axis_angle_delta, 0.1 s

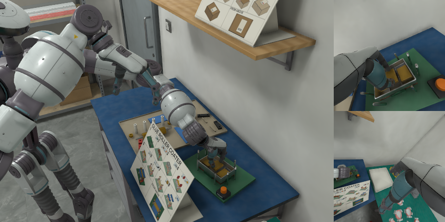R 637 -106 645, 0 0 -100, 100 0 0, 119, tips 21 -14 152, 30 130 154, 6 130 155. L 819 261 80, 4 -2 -100, -50 -87 0, 18, tips 21 -32 153, 23 -84 155, 9 -55 80. Base. Camera 1058 -808 1118, -34 76 -56, 92 38 -6

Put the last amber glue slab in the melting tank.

right position: -0.1 0.0 0.0
left position: 0.0 0.0 -0.5; rotation: 0.26 -0.96 0.04 0.2; gripper: 0.2; thumb: 0.1 -1.6 -0.4; index: 0.2 1.6 -0.4; middle: 0.0 0.0 0.0
base: 0.0 0.0 0.0
